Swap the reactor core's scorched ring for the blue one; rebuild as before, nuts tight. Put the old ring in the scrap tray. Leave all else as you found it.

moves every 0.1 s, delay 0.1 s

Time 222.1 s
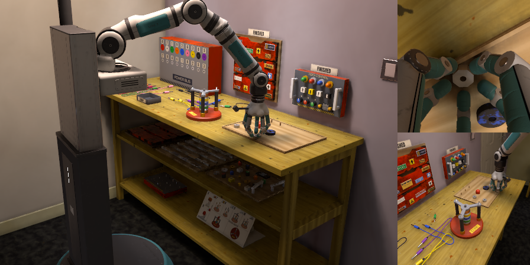C520 R570669703500600500573500568032t500476645i522493645m514520645r486519645l479493645e498534693

Rr498503502
hold
hold
R498499500t500503500i498501500m498498500r502498500l503501500
Rt500505500i496501500m497496500r503496500l504502500
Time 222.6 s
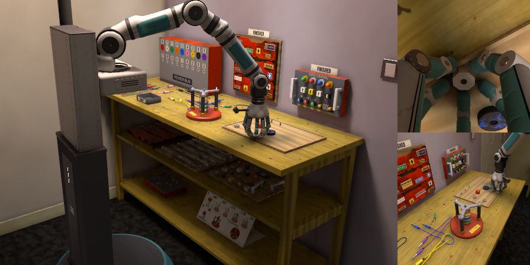C520 R570670703500600500573500568037t500474647i525492646m516522646r485521647l474491646e498535693

Rt500505500
Rt500505500i496501500m497496500r503496500l504502500
Rt500505500i496502500m497496500r503496500l504501500
Rt500505500i496502500m497496500r503496500l505501500
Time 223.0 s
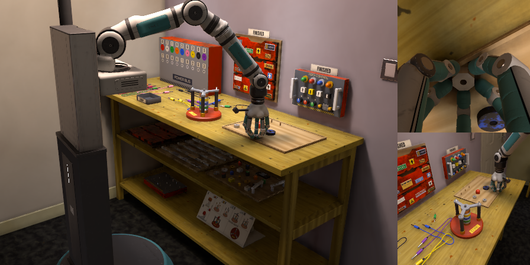C520 R570670703500600500573500568027t500479647i521493646m513518647r487517647l478493646e498535693

Rt500500499i496502501m500500499r500500499l500499500
Rt500502499i499500500m499498499r502498499l501500499
Rt500507497i494502497m495493496r505493496l507503496
Rt500511495i489503493m492488493r509488493l513505493
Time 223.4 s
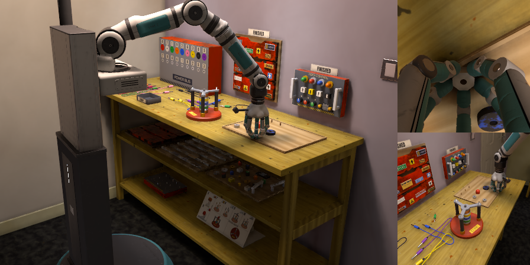C520 R570670703500600500573500568024t500480647i519494647m512517647r488516647l480493647e498535693

Rt500513493i485504491m490486491r511485490l516506491
Rr510486491l515505492
Rt500512494
hold
R499500500m489488492
hold
